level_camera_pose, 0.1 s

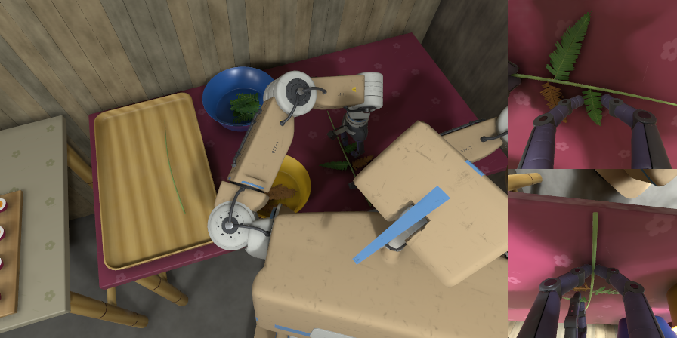R 260 932 458, -14 91 39, -95 0 -33, 0, tips 0 -7 146, 0 9 146. L 246 927 576, 5 100 0, -45 2 89, 24, tips 0 21 146, 0 -20 147. Base. Camera 949, -5 88 48, 100 6 0
R565733364486591539405500467000t500500500i500500500 L561732394505600500455502589024t500500500i500500500 B500500500

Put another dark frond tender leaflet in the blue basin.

Rt500506497i500490496 L561732394505600500455502589009t500498500i500504499
